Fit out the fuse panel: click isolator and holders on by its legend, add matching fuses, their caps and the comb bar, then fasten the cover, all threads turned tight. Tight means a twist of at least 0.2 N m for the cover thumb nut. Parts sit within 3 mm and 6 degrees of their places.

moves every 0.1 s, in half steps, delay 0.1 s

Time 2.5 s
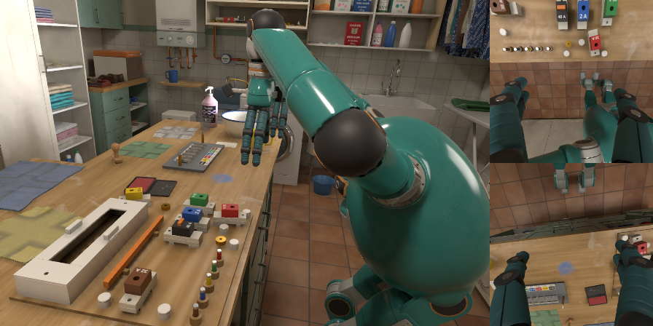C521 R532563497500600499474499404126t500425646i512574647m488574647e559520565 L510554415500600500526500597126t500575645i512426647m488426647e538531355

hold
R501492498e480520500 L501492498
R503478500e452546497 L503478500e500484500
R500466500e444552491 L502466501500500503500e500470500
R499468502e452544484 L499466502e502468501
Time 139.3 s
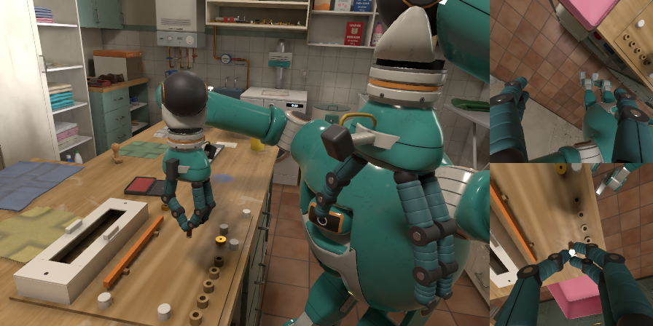C521 R476579384500600499587500452000t500491645i512511647m488504645e463538455 L535547321500600500455499589126t500575645i512426647m488426647e596524295

R464502630501550498500
R464500630501552498500e512498635
R467502630501554498500e526494633
R468500631501554498500e538496630
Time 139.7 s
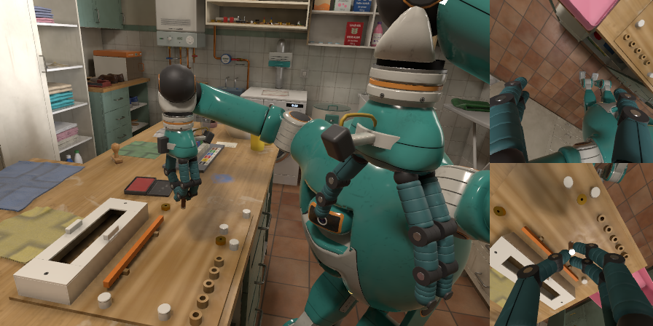C521 R469579411501600499565499424000t500491645i512511647m488504645e462538484 L535548321500600500455499589126t500575645i512426647m488426647e596524295

R470500632501556498500e549500626
R473500631501558498500e562500622
R476500631501560498500e573496613
R478500631501560498500
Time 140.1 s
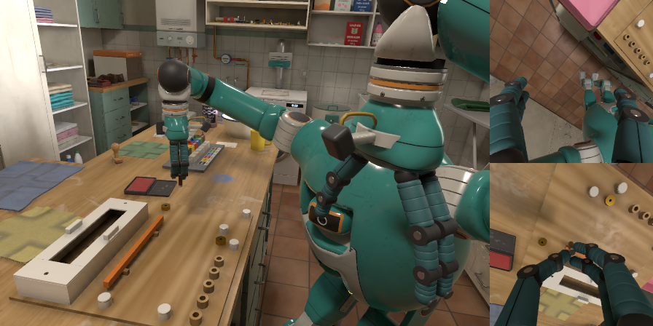C521 R462579440501600498528498404000t500491645i512511647m488504645e473537512 L535547321500600500455499589126t500575645i512426647m488426647e596524295

R480500632500560500500
R483500631500560500500
R486500634500562500500
R489500633500562500500
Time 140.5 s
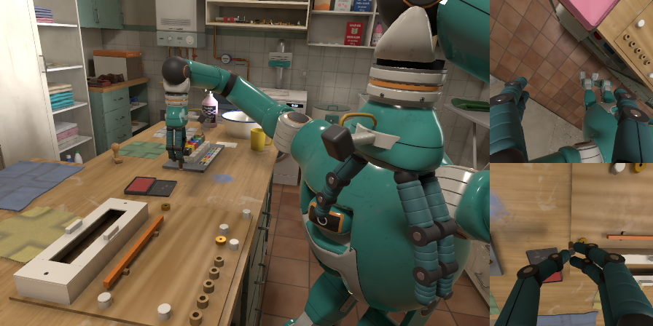C521 R458579468501600497483497402000t500491645i512511647m488504645e492537533 L535547321500600500455499589126t500575645i512426647m488426647e596524295

R492498633500560500500
R494498632500558500500e587500537
R496500634500558500500e579504528
R499500633500558500500e572500520
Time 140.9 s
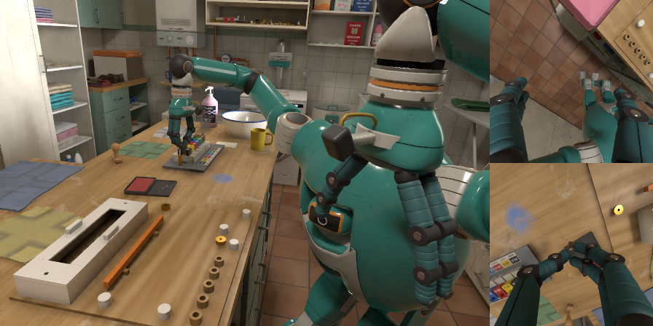C521 R456579496499600496441496419000t500491645i512511647m488504645e513536544 L535547321500600500455499589126t500575645i512426647m488426647e596524295

R501500634500556500500e564496515
R502500633502554501500e553496509
R500502632502554501500e539498504
R500500632502552501500e528498503
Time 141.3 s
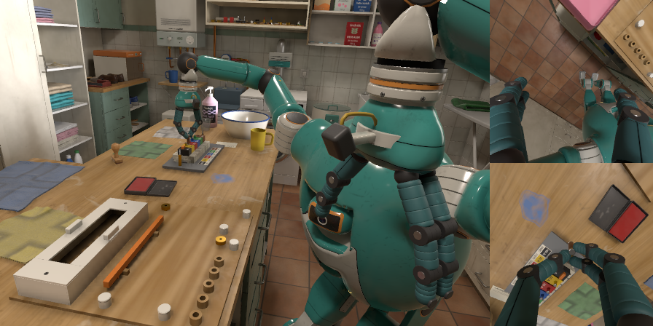C521 R456579525498600495413496450000t500491645i512511647m488504645e527536548 L535547321500600500455500589126t500575645i512426647m488426647e596524295

R502500633500548500500
R502500633500546500500
R500500632502542501500
R501500630502540501500
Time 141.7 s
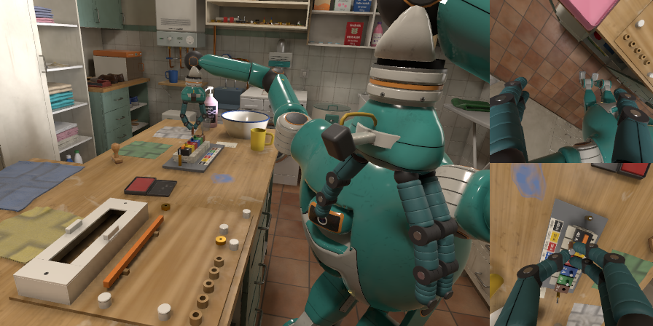C521 R456579554496600496401496485000t500491645i512511647m488504645e530535548 L535547321500600500455500589126t500575645i512426647m488426647e596524295

R501504627502536501500
R499510623502530501500t500503499i500492497
R497524605502522501500
R496538584502516501500
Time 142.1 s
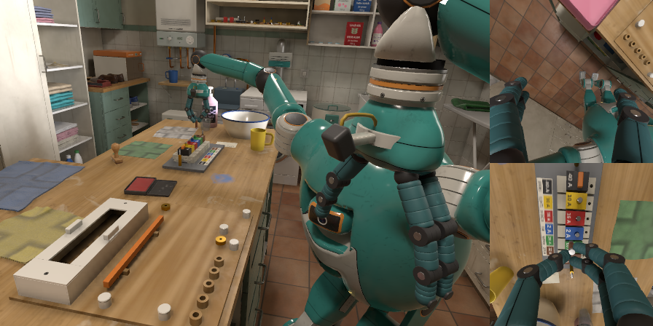C521 R456580582495600497401495512000t500491645i512511647m488504645e522535547 L535547321500600500455500589126t500575645i512426647m488426647e596524295

R495546554503508500500
R495544526
R497530508
R499514502
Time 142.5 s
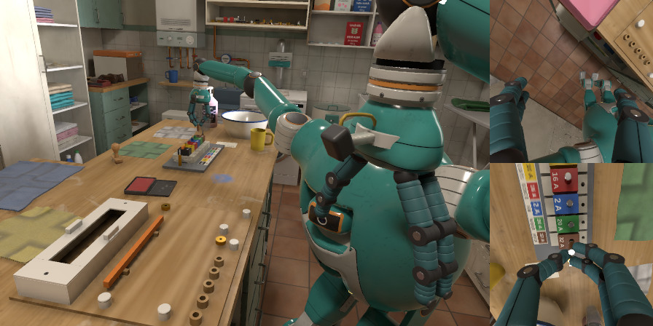C521 R456589595495600498402495520000t500490645i512510647m488504645e513539546 L535547321500600500455500589126t500575645i512426647m488426647e596524295

R500504500502500501500
hold
hold
R498500499
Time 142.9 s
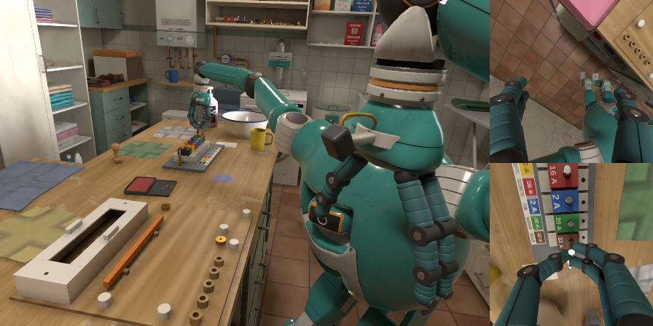C521 R456591595494600499402494520000t500490645i512510647m488504645e514539546 L535547321500600500455500589126t500575645i512426647m488426647e596524295

hold
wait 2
R497504500501500496500
R497508500500500493500
R497508500
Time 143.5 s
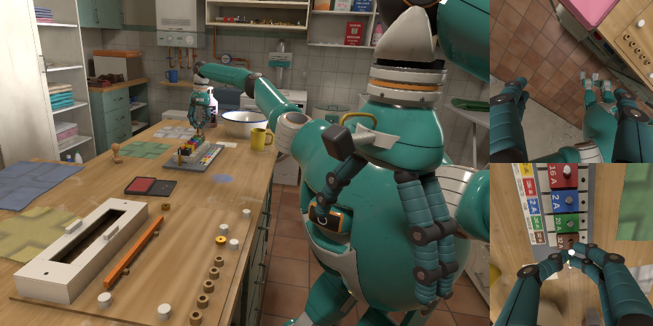C521 R456591595495600499402496520000t500490645i512510647m488504645e513540546 L535547321500600500455500589126t500575645i512426647m488426647e596524295

R499508502
R500506500
R500506500
R500506500
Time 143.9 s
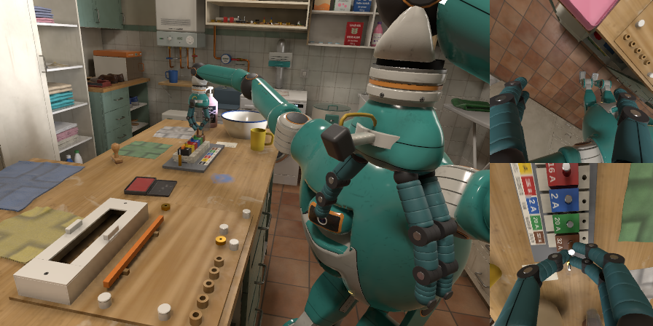C521 R455593595497600499402498520000t500490645i512510647m488504645e511540545 L535547321500600500455500589126t500575645i512426647m488426647e596524295

R500504500
hold
hold
R500510500
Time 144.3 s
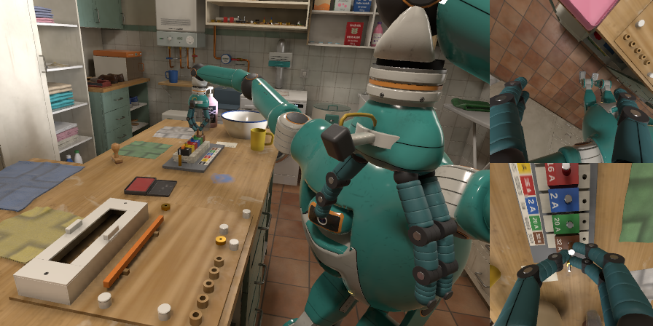C521 R455594595497600499402498520000t500490645i512510647m488504645e511540545 L535547321500600500455500589126t500575645i512426647m488426647e596524295

R500520500
R500522500
R500516500
R500510500
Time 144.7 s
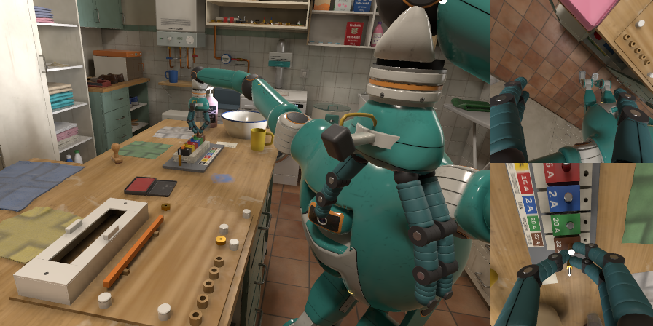C521 R455597595497600499402498520000t500490645i512510647m488504645e512541546 L535547321500600500455500589126t500575645i512426647m488426647e596524295

R499506502
hold
hold
hold
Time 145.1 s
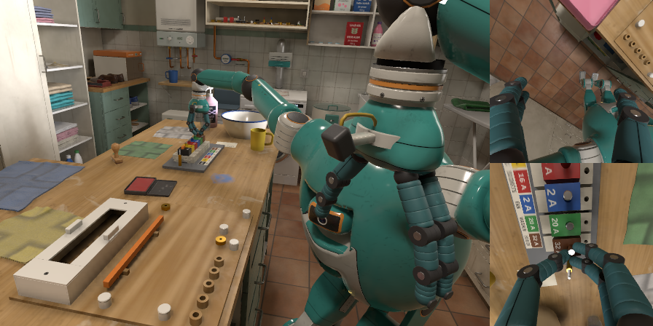C521 R455599595497600499402498520000t500490645i512510647m488504645e512541546 L535547321500600500455500589126t500575645i512426647m488426647e596524295

Rt500502499i500496498
Rt500501500i500499500
Rt500498500i500502500m500502500
Rt500497500i500503500m500503500
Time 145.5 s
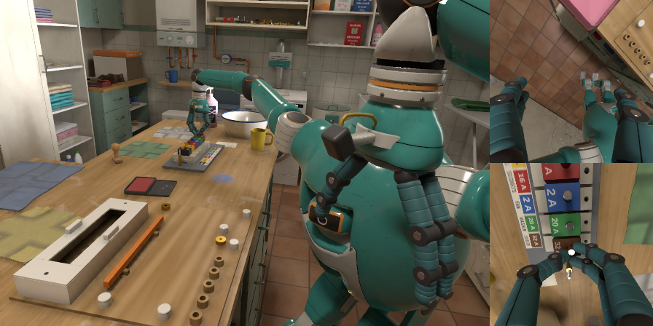C521 R455599595497600499402498520000t500490645i512511647m488504645e512541546 L535547321500600500455500589126t500575645i512426647m488426647e596524295

Rt500496499i500504499m500505500
Rt500492500i500507500m500510501
Rt500486500i500514500m500518501
Rm500516501
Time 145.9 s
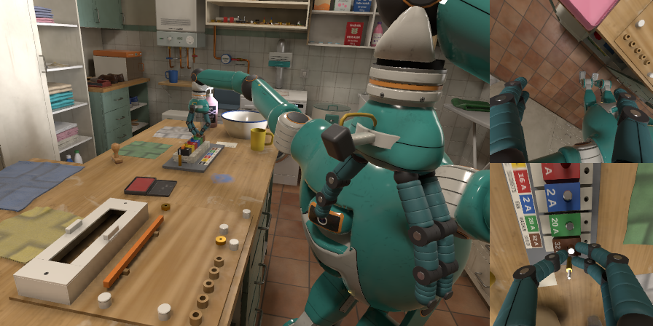C521 R455599595497600499402498520010t500485645i512515647m488509645e512541546 L535547321500600500455500589126t500575645i512426647m488426647e596524295

Rt500492500i500508500m500512501
Ri500503500
hold
hold
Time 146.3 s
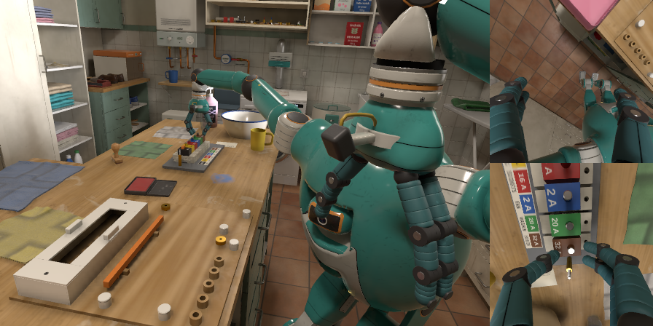C521 R455599595497600499402498520036t500473645i512526647m488525646e512541546 L535547321500600500455500589126t500575645i512426647m488426647e596524295

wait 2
R500498500
R500496500
R500478497
R499450492
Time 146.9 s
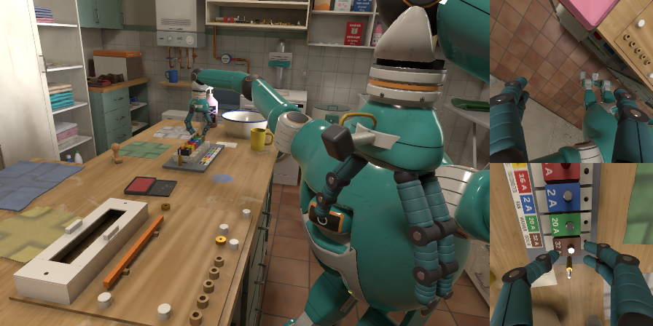C521 R455598595497600499402498520037t500473645i512527647m488526646e512541546 L535547321500600500455500589126t500575645i512426647m488426647e596524295

R499430472500498500500
R497422440500494500500
R495434409500492500500e553480509
R493460388501490498500
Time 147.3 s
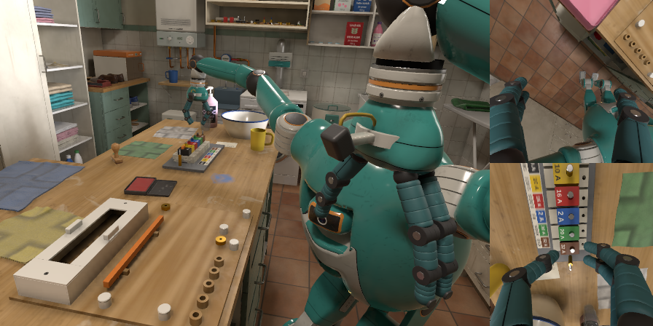C521 R455583586497600499401497517037t500473645i512527647m488526646e516537546 L535547321500600500455500589126t500575645i512426647m488426647e596524295

R491484377500486497500
R492496372498484499500
R492502372497484500500
R490502371497482500500
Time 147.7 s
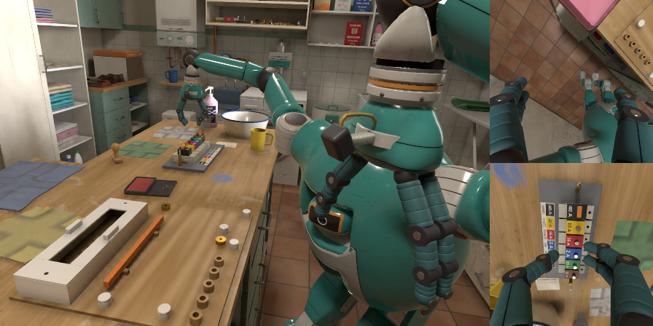C521 R453579560498600500400498507037t500473645i512527647m488526646e525534547 L535547321500600500455500589126t500575645i512426647m488426647e596524295

R489502370498482499500e490504500
R490502368498480499500e478506499
R490502371497480498500e469504495
R492502372497478498500e459502492
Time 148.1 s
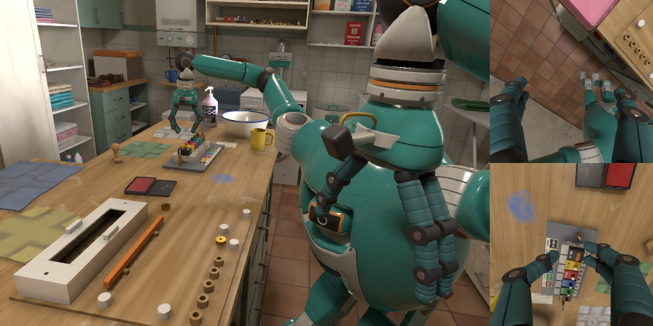C521 R451579532498600500400498493037t500473645i512527647m488526646e524535547 L535547321500600500455500589126t500575645i512426647m488426647e596524295

R490502371498478499500e448504489
R490500371498478499500e440504483
R490500371498478499500e431506476
R492500372498476499500
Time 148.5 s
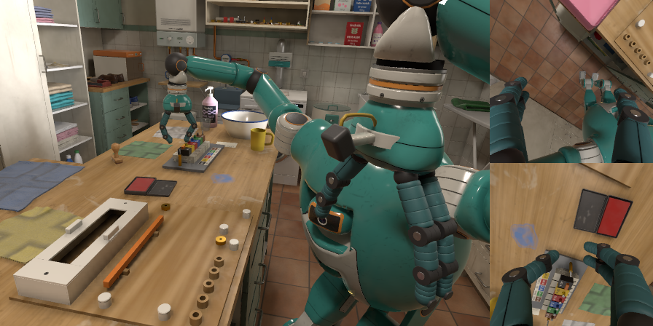C521 R450579505499600499403499477037t500473645i512527647m488526646e514535544 L535548321500600500455500589126t500575645i512426647m488426647e596524295

R492500372500476500500
R490500371500476500500
R490500371498476499500
R489500373498478499500
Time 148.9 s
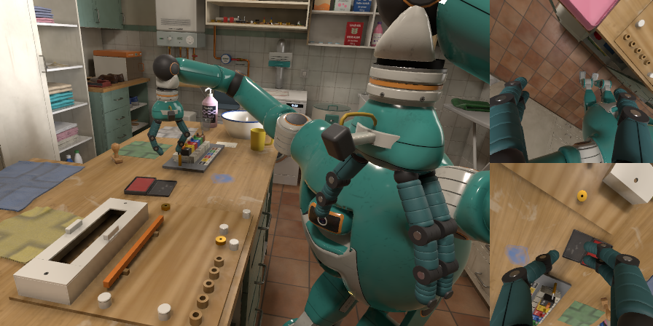C521 R448579477499600500408499460037t500473645i512527647m488526646e495537536 L535547321500600500455500589126t500575645i512426647m488426647e596524295

R489500373500478500500e414508422
R492502372500476500500
R492500372499476502500
R492502372498478499500
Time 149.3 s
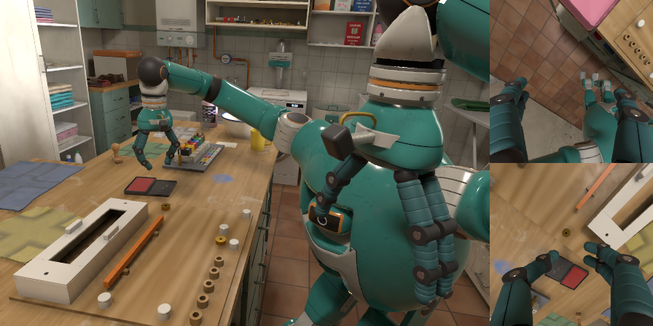C521 R446579450500600500417500445037t500473645i512527647m488526646e476539518 L535547321500600500455500589126t500575645i512426647m488426647e596524295

R492500372500478500500
R492500372500478500500
R492500372499480502500e466496384
R492502372499480502500
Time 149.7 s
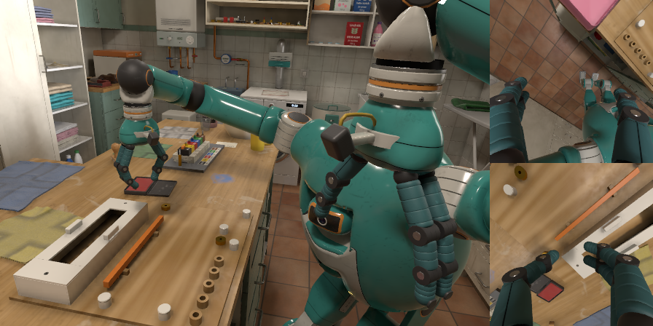C521 R444579422501600500427501432037t500473645i512527647m488526646e464541494 L535547321500600500455500589126t500575645i512426647m488426647e596524295

R492500372499480502500
R492502372500482500500
R492502372500484500500
R492504372499484502500
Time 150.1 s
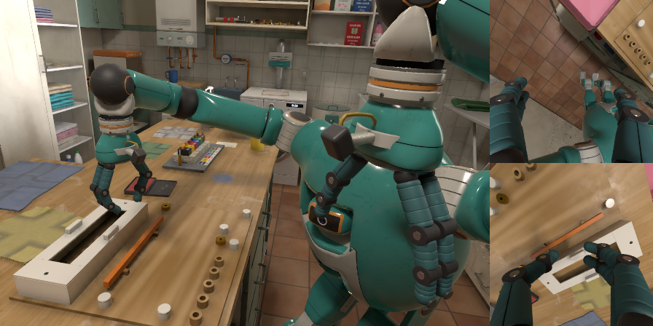C521 R442579395501600501437501422037t500473645i512527647m488526646e461541467 L535547321500600500455500589126t500575645i512426647m488426647e596524295

R493520381499484502500
R493548391499486502500
R493572418499490502500e528530419
R496584452499494502500e512536459
